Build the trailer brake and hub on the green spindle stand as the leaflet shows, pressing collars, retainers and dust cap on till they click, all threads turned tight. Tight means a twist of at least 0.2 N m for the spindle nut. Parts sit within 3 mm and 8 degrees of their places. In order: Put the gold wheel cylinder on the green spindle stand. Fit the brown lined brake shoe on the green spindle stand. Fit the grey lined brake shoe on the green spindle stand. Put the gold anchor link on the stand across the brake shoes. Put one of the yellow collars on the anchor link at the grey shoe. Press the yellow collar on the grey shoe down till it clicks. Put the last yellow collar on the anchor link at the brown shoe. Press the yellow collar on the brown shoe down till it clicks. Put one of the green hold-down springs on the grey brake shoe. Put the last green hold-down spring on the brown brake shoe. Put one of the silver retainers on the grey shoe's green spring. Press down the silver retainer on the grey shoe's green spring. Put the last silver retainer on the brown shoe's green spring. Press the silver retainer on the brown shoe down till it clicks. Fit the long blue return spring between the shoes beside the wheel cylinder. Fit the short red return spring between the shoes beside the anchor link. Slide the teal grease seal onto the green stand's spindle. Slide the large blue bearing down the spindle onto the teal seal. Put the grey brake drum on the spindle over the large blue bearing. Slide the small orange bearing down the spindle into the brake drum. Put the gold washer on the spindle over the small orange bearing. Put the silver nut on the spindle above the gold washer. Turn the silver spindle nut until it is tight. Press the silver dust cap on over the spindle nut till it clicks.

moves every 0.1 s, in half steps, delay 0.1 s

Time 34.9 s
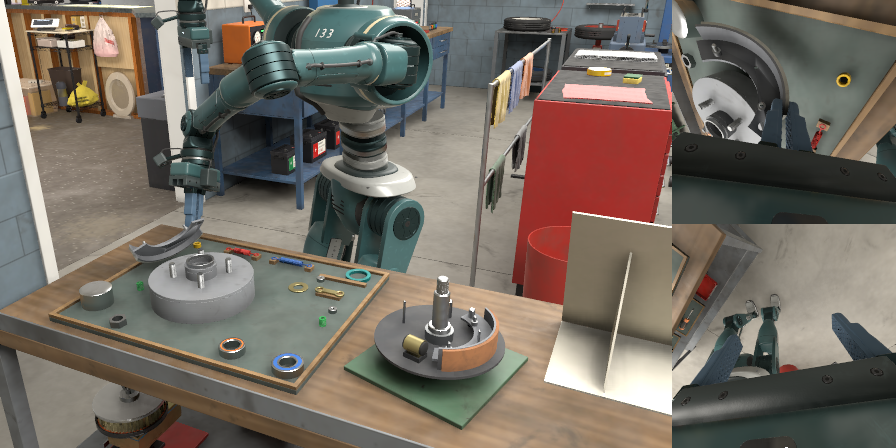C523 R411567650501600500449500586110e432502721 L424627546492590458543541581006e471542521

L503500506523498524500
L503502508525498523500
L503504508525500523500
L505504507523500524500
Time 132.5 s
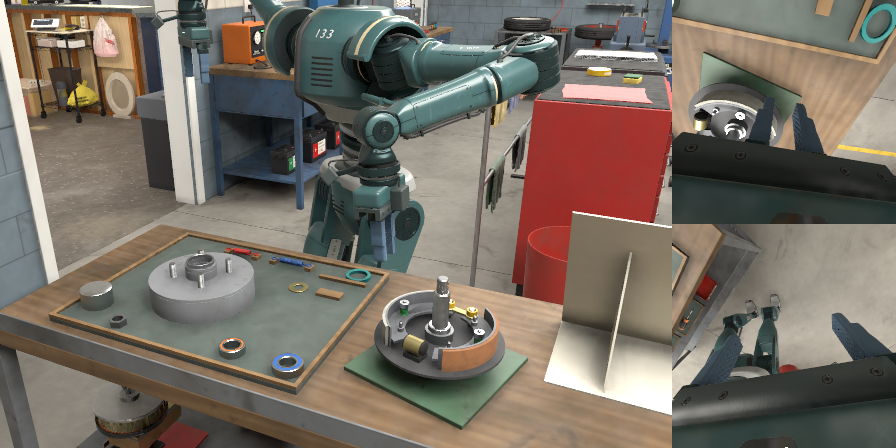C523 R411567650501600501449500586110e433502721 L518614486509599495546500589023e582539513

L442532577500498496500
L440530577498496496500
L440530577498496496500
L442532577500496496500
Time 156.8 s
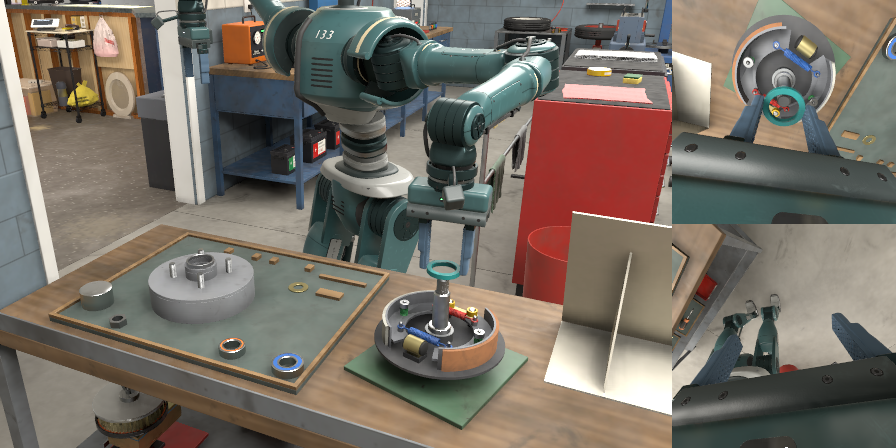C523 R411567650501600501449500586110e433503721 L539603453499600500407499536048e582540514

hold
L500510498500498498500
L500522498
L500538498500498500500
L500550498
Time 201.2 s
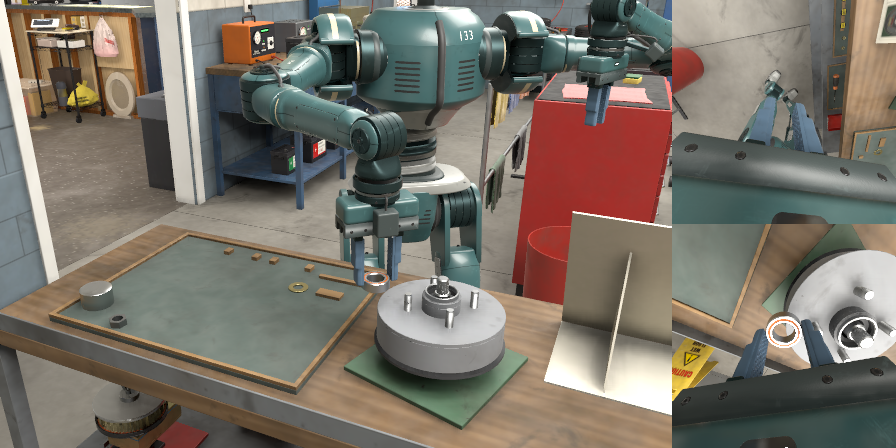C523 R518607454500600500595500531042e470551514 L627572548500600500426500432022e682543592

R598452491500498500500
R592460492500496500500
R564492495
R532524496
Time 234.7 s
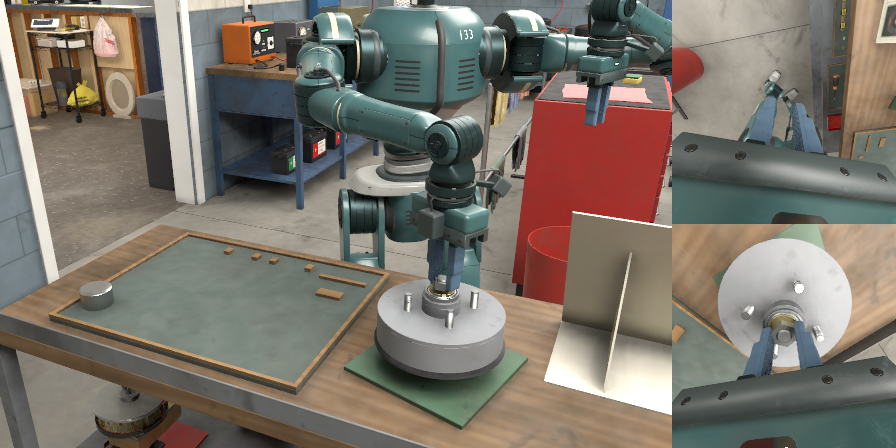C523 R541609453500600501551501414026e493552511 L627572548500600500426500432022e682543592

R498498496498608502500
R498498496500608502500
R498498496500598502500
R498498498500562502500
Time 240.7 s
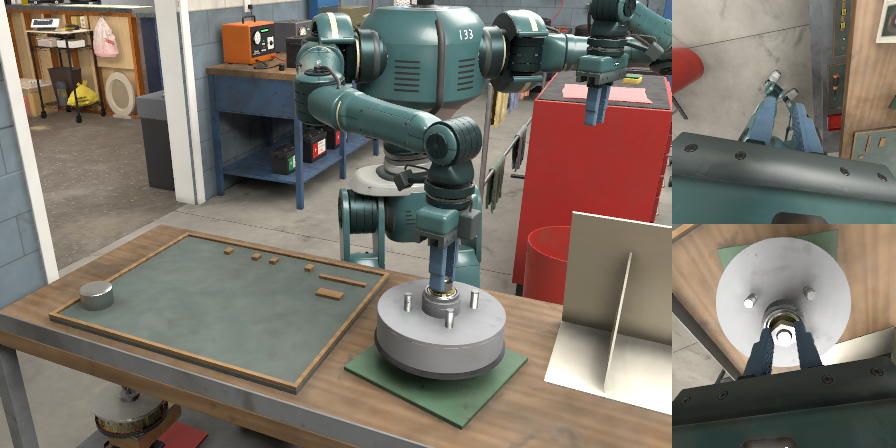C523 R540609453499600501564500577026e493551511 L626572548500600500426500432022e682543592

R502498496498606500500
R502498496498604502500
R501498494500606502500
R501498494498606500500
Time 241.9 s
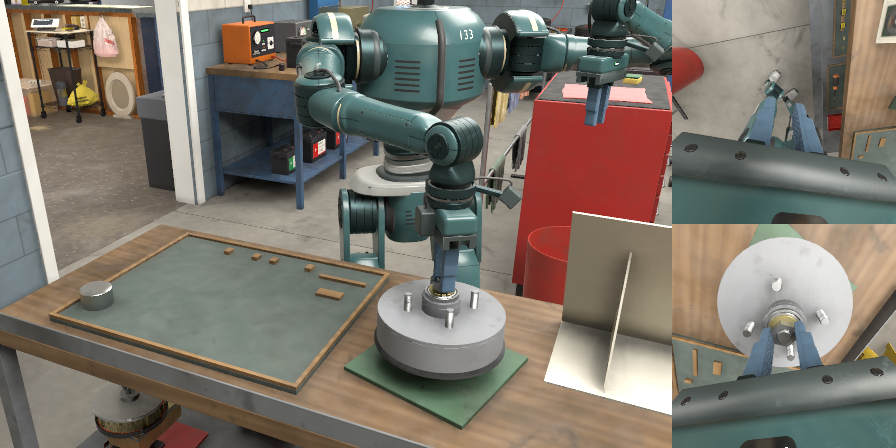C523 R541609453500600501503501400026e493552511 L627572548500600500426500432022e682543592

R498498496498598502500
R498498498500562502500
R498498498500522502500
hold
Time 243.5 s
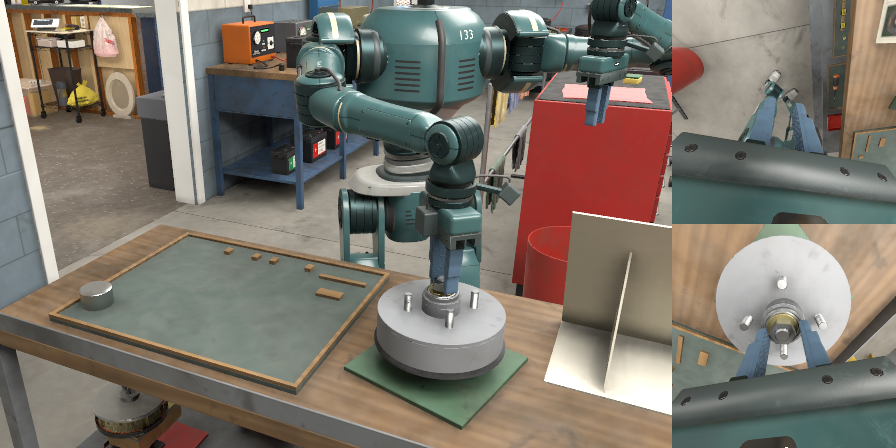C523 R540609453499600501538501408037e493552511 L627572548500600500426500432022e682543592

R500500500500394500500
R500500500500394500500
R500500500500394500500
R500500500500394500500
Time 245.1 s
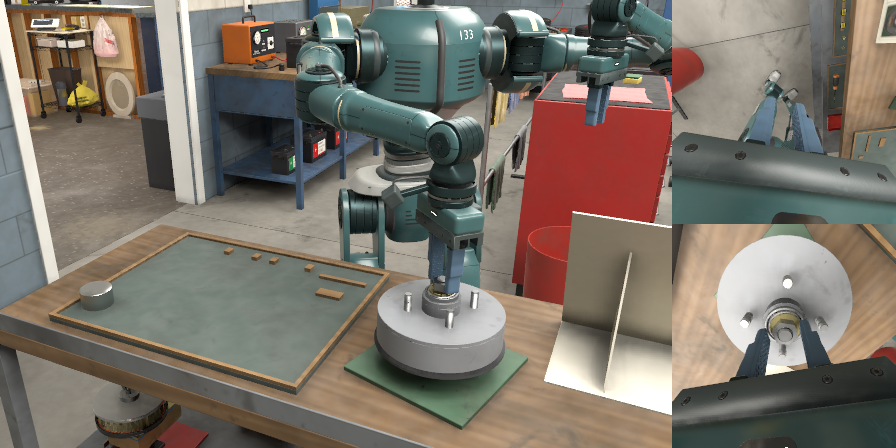C523 R540609453499600500454499589037e493551511 L627572548500600500426500432022e682543592

R500500500500396500500
R500500500500394500500
R500500500500394500500
R500500500500418500500
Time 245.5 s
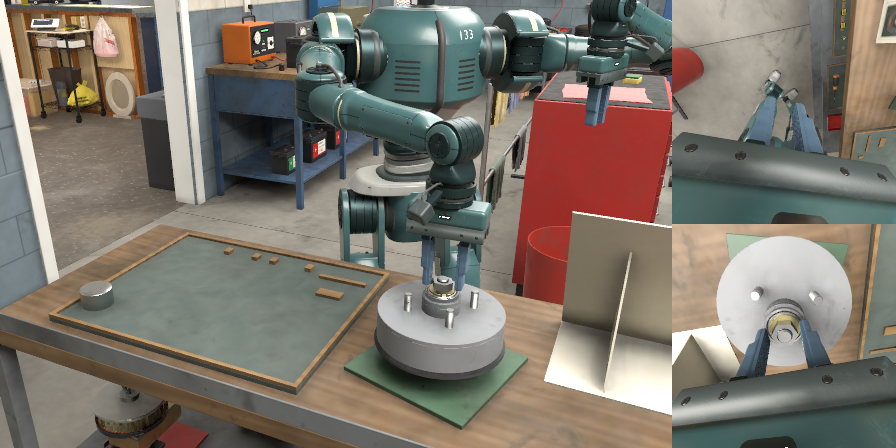C523 R540609453499600500404499529037e493550511 L627572548500600500426500432022e682543592

R500500500500460500500
R500502500
hold
R500500500500502500463
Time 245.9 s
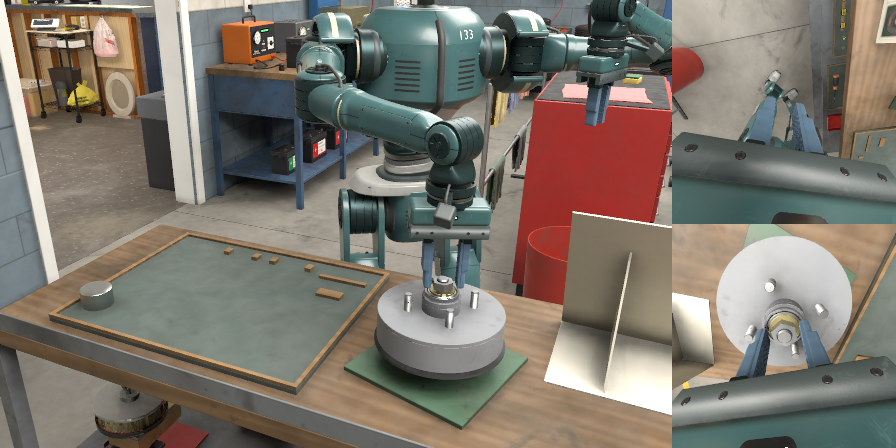C523 R540609453499600500400499501037e493550511 L627572548500600500426500432022e682543592

hold
hold
hold
R500500500500508500500
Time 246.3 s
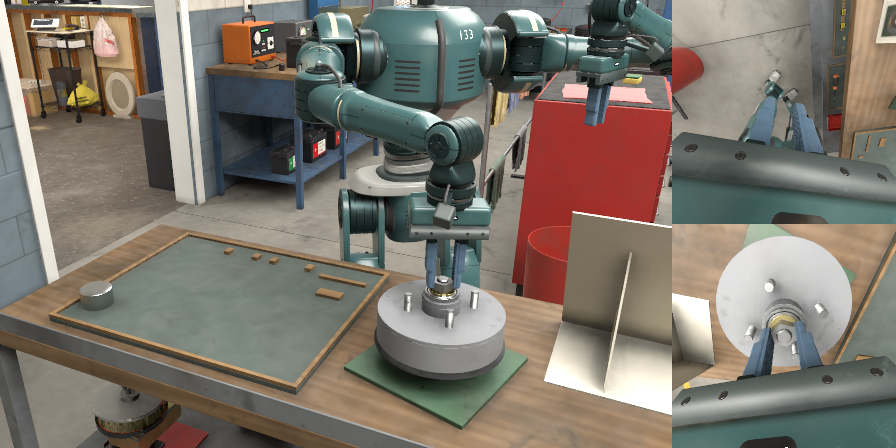C523 R540609453499600500400499502026e493550511 L627572548500600500426500432022e682543592

R500500500500544500500
R500500500500584500500
R502500500500602500500
R502500500500606500500
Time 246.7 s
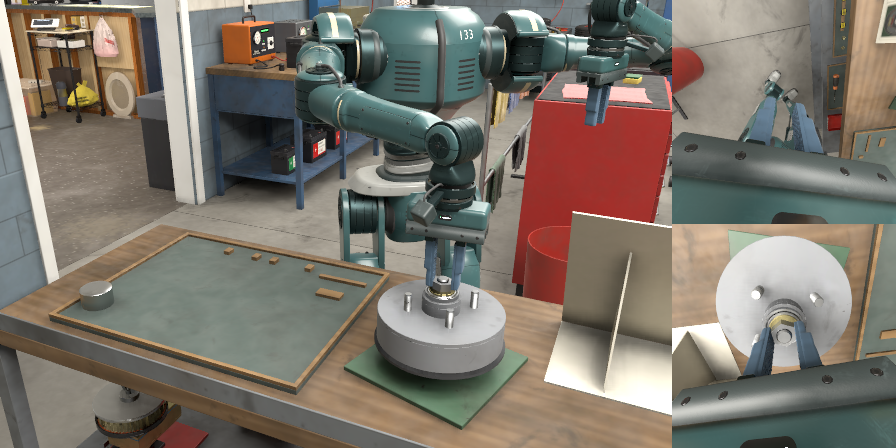C523 R540609453499600501410499544026e493551511 L627572548500600500426500432022e682543592

R502500498500606500500
R502500498500606500500
R502500498498606500500
R502500498498606500500
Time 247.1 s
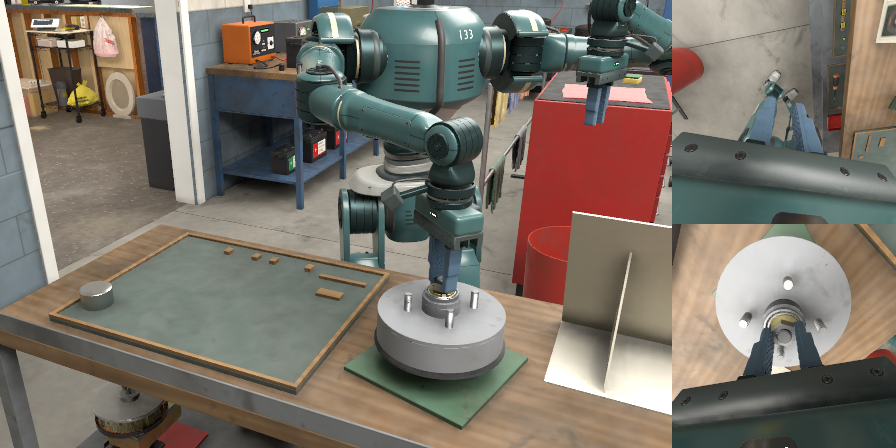C523 R540609453499600501469499595026e493551511 L626572548500600500426500432022e682543592

R502500498498606500500
R502500498498604500500
R502500496498606500500
R502500496498606500500
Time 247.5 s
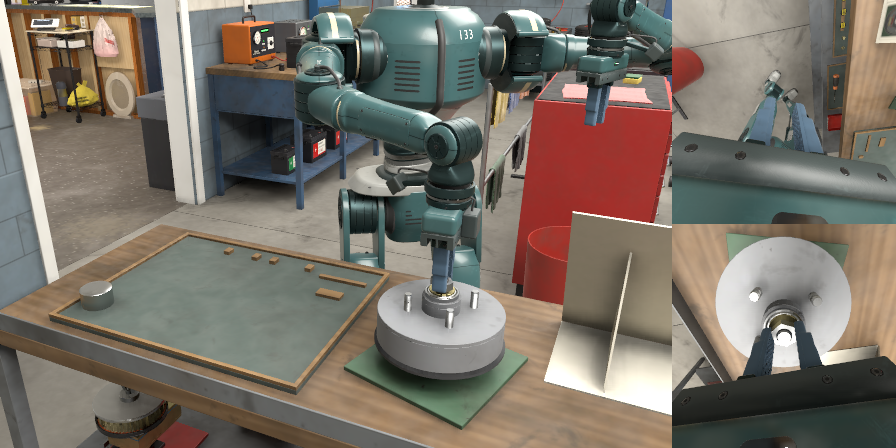C523 R540609453499600501547499588026e493551511 L626572548500600500426500432022e682543592

R502500496498606500500
R502500496498606500500
R502500496498606502500
R502500496500606502500
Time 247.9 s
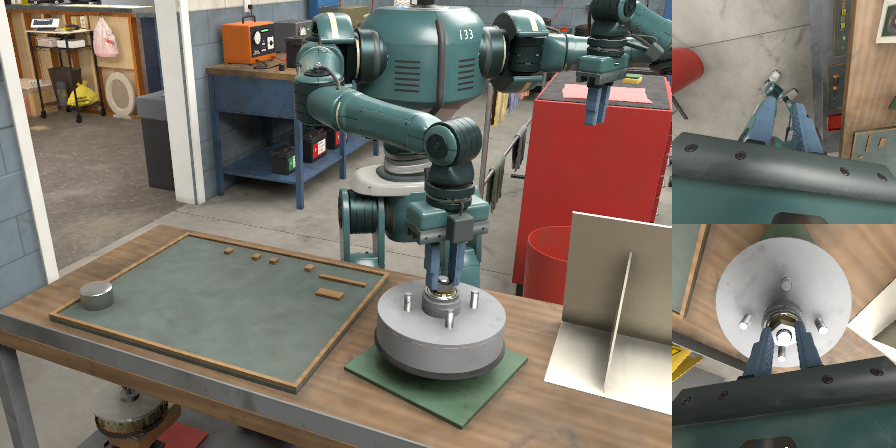C523 R540609453499600501596500527026e493551511 L626572548500600500426500432022e682543592

R502498496498606500500
R499498494498608502500
R499498494498606502500
R500498496498606502500
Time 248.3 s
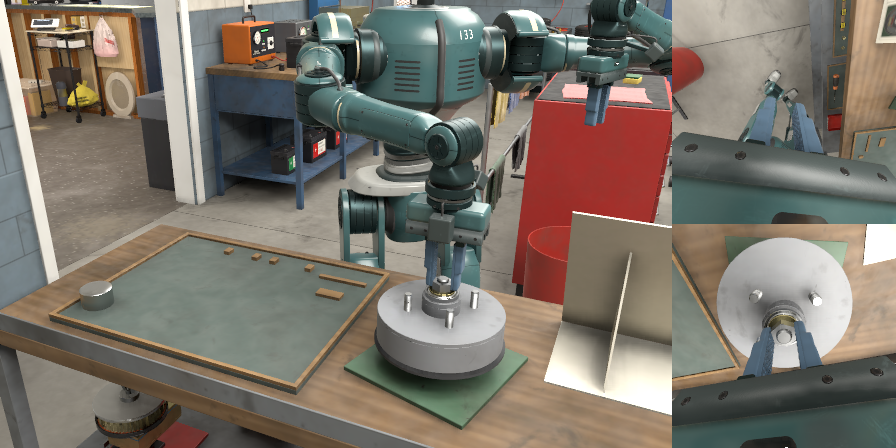C523 R541610453499600501586501449026e493552511 L626572548500600500426500432022e682543592

R500498496498606502500
R500498496498606502500
R500498496498606502500
R498498496498606502500
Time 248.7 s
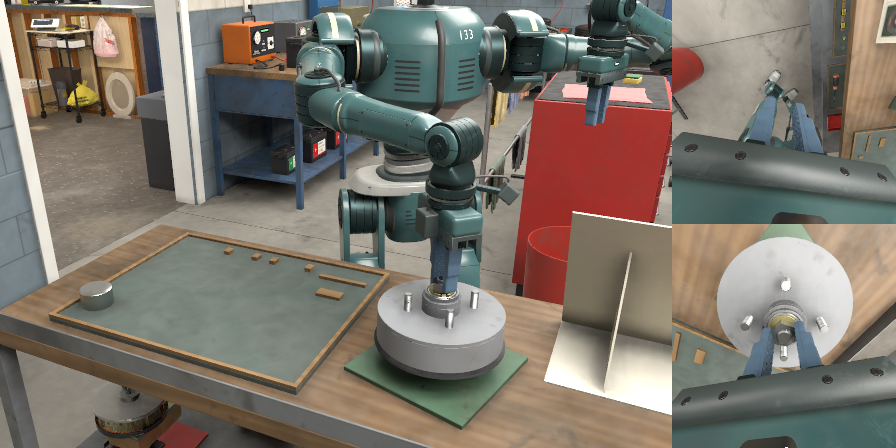C523 R541610453500600501523501403026e493552511 L627572548500600500426500432022e682543592

R498498496498606502500
R498498496500600502500
R498498498500562502500
R498498498498522502500
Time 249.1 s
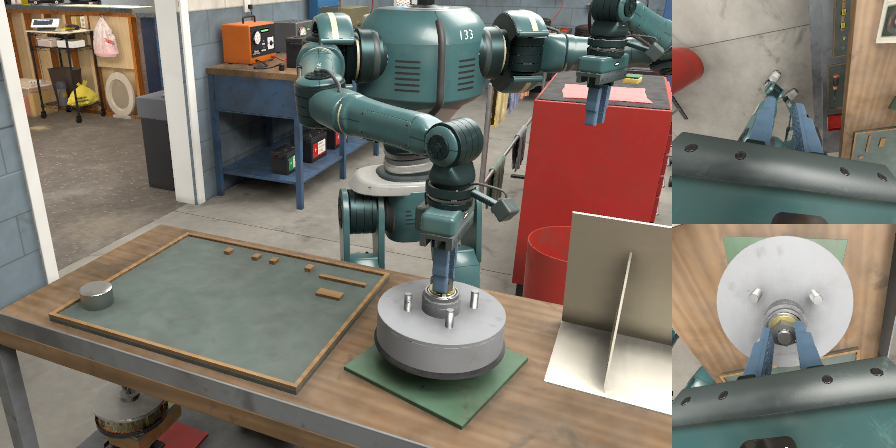C523 R541610453500600501452501412026e493552511 L627572548500600500426500432022e682543592

hold
hold
R500498498500500502511
hold
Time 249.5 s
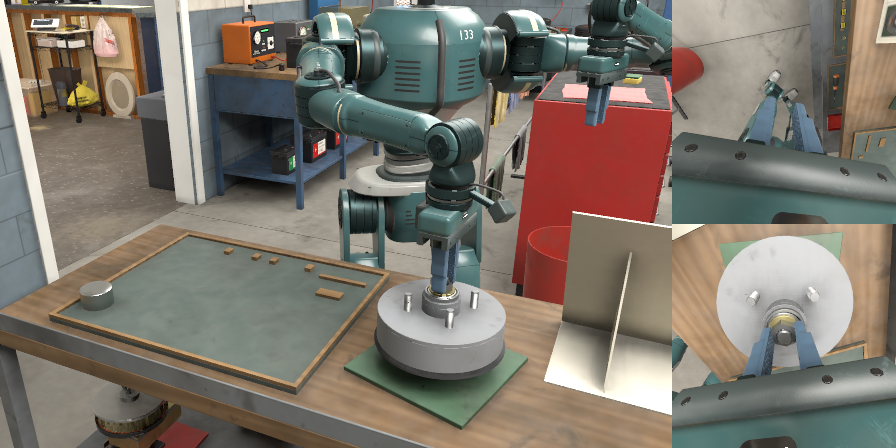C523 R541610453499600501448500415028e493552511 L627572548500600500426500432022e682543592

hold
hold
R500500500498492500500
R500500500500454500500
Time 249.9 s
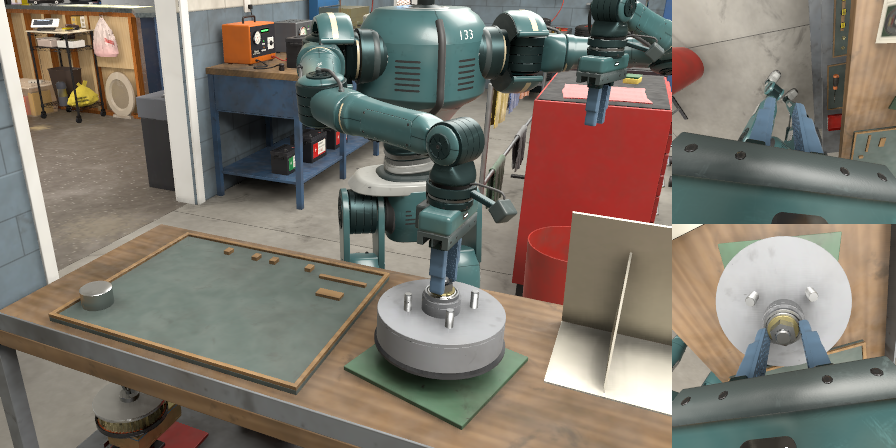C523 R541609453499600501449500414037e494552511 L627572548500600500426500432022e682543592

R498500500500416500500
R500500500500398500500
R500500500500394500500
R500500500502394500500
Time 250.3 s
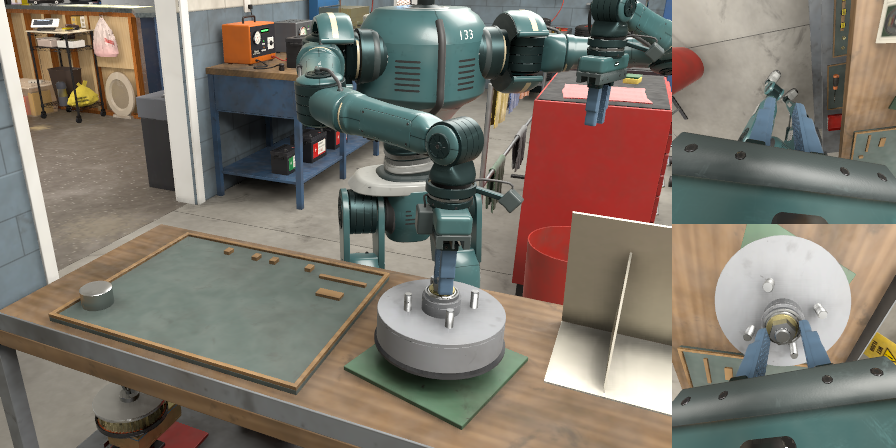C523 R540609453499600500509500400037e493552511 L627572548500600500426500432022e682543592

R500500500502394500500
R500500500500394500500
R500500500500394500500
R500500500500394500500
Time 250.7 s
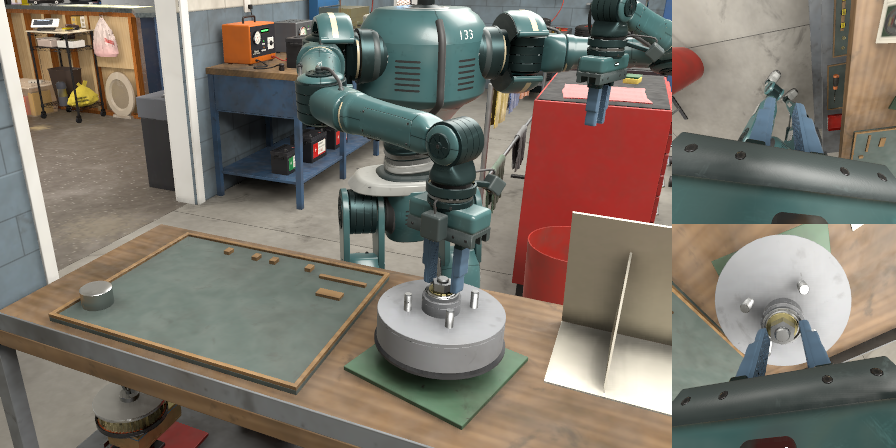C523 R540609453499600500578501438037e494552511 L627572548500600500426500432022e682543592

R500500502500394500500
R500500500500394500500
R500500500502394500500
R500500500502396500500
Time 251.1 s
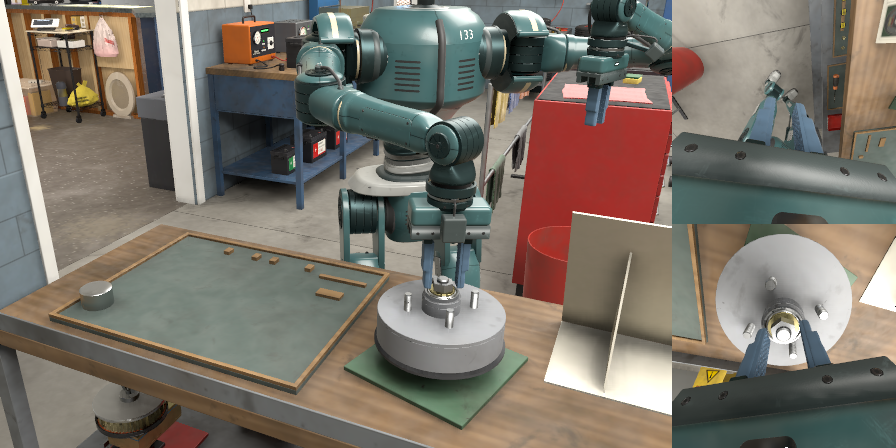C523 R540609453499600500599501513037e493551511 L627572548500600500426500432022e682543592

R500500500500394500500
R500500500500394500500
R500500500500394500500
R500500500500394500500
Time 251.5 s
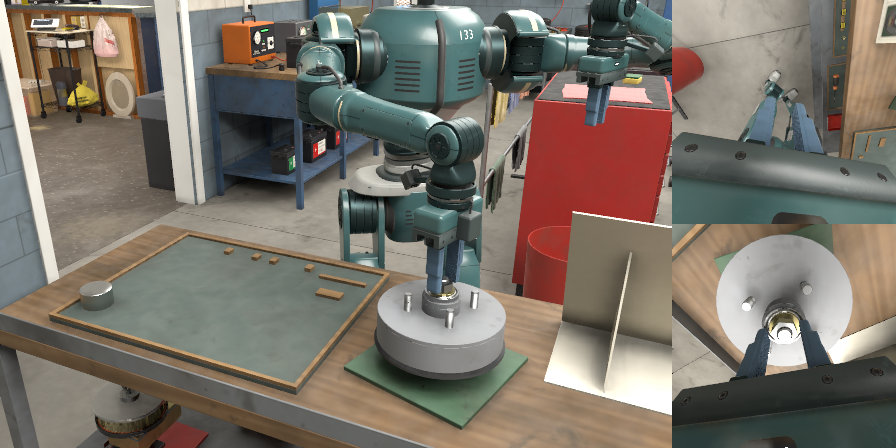C523 R540609453499600501559500580037e493551511 L627572548500600500426500432022e682543592

R500500500500394500500
R500500500502394500500
R500500500502394500500
R500500500500396500500
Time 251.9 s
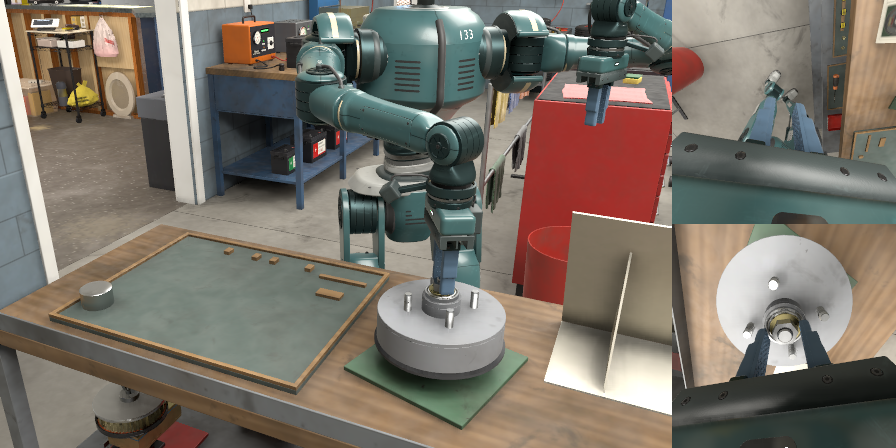C523 R540609453499600501483499598037e493551511 L627572548500600500426500432022e682543592

R500500500500394500500
R500500500500394500500
R500500500502394500500
R500500498502394500500
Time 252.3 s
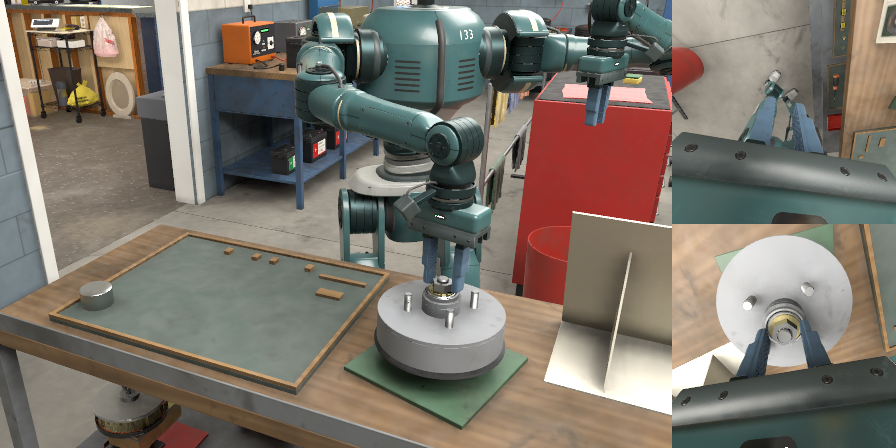C523 R540609453499600500417499556037e493551511 L627572548500600500426500432022e682543592

R500500500500402500500
R500500500500438500500
R500502500
hold
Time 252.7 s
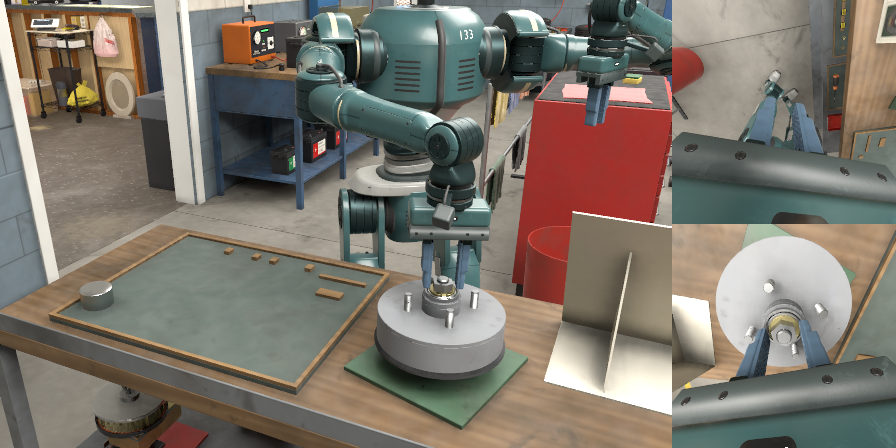C523 R540609453499600501400499502037e493550511 L627572548500600500426500432022e682543592

hold
hold
R500500500500500500463
hold
hold
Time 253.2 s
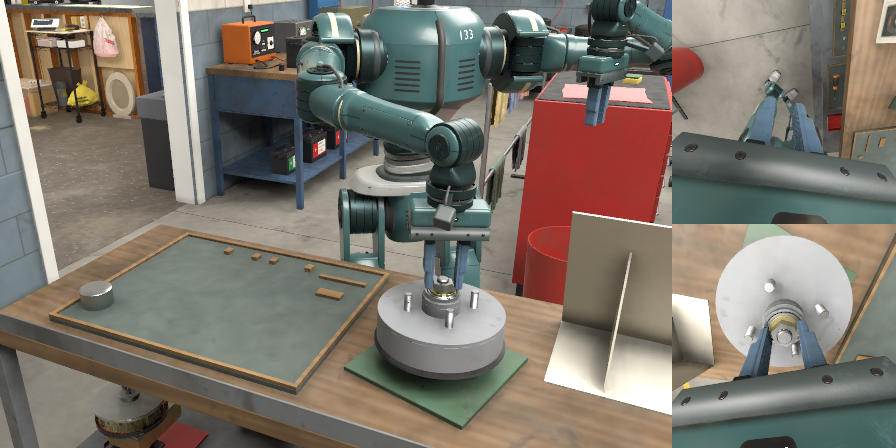C523 R540610453499600501400499502028e494551511 L627572548500600500426500432022e682543592

hold
R500500500500524500500
R500500500500566500500
R500500500500594500500
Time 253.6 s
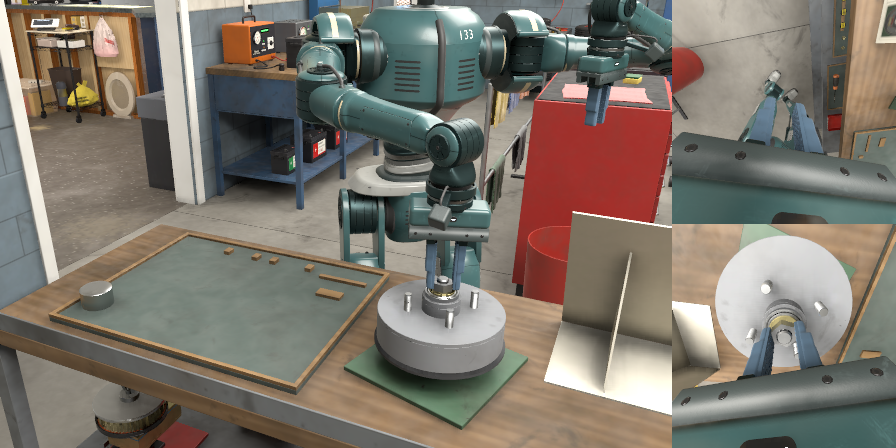C523 R540610453499600501401499516026e494551511 L627572548500600500426500432022e682543592

R502500500498604500500
R502500500498604500500
R502500500498604500500
R502500498498604500500
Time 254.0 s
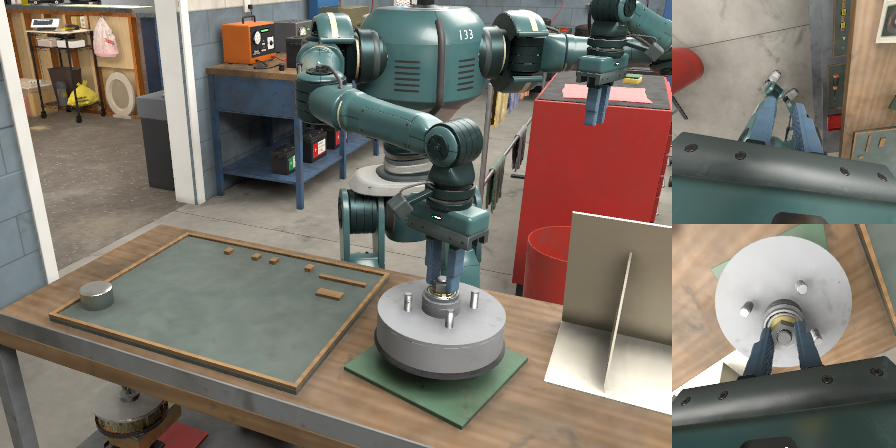C523 R540610453499600501441499581026e493551511 L626572548500600500426500432022e682543592

R502498498498604500500
R502498498498604500500
R504498498498604500500
R504498498498606500500
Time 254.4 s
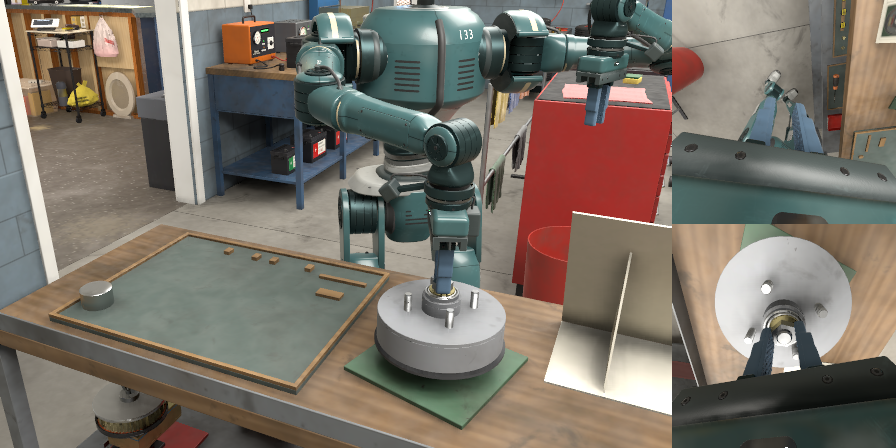C523 R540610453499600501516499599026e493551511 L626572548500600500426500432022e682543592

R504498496498606502500
R502498496498604502500
R502498496498604500500
R502498496498606500500
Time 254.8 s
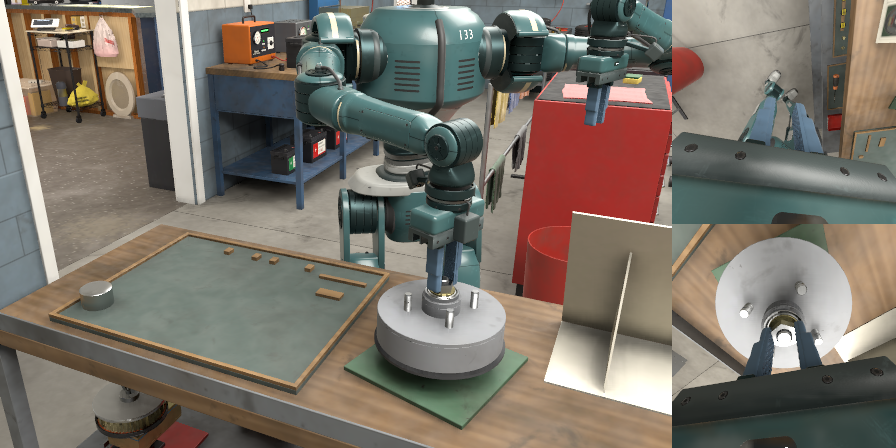C523 R540610453499600501582500558026e493551511 L626572548500600500426500432022e682543592

R502498496498606500500
R501498494498604500500
R501498494498604502500
R499498494498606502500
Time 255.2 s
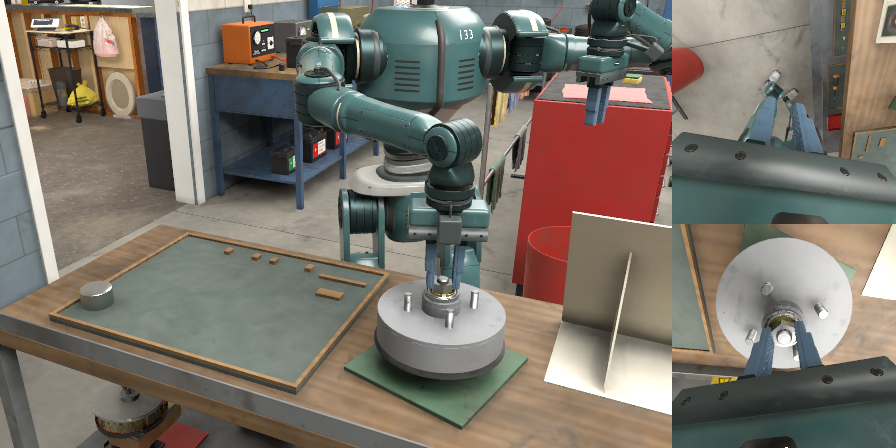C523 R540610453500600501598501482026e493552511 L626572548500600500426500432022e682543592

R499498494498604502500
R499498494498604502500
R500498496498606502500
R500498496498582502500
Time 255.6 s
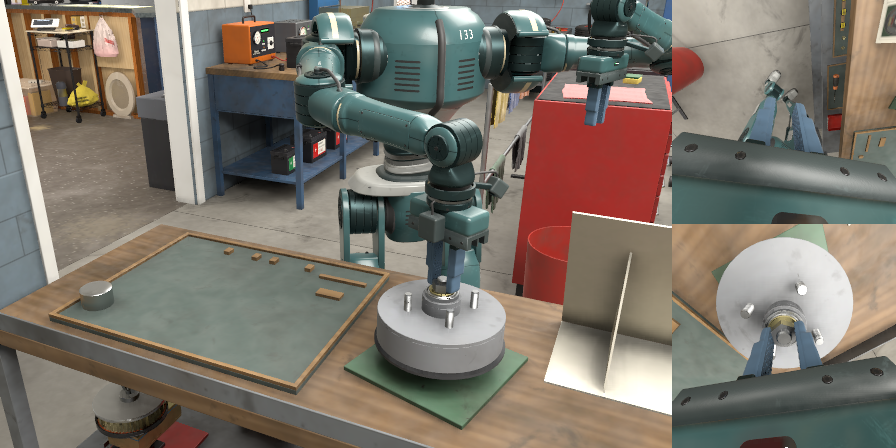C523 R541610453500600501556501417026e493552511 L626572548500600500426500432022e682543592

R498498496500540502500
hold
hold
R497498494498504500500
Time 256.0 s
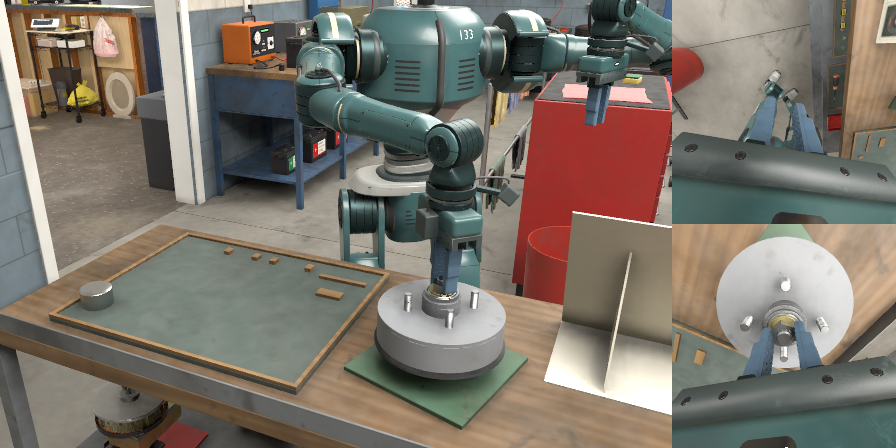C523 R541610453499600501533501406026e493552511 L627572548500600500426500432022e682543592

R497500492498504500513
hold
hold
hold
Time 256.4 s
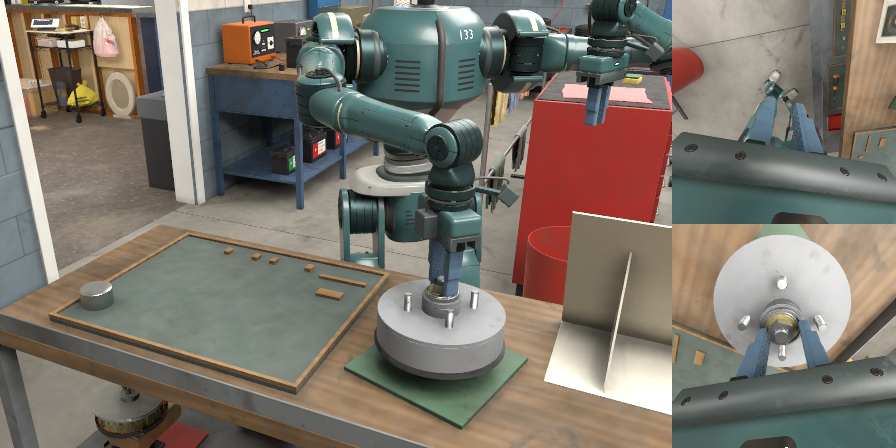C523 R540610452499600500531501405039e494552511 L627572548500600500426500432022e682543592

R498496500500502500530
R494472503
R483452506
R449466516
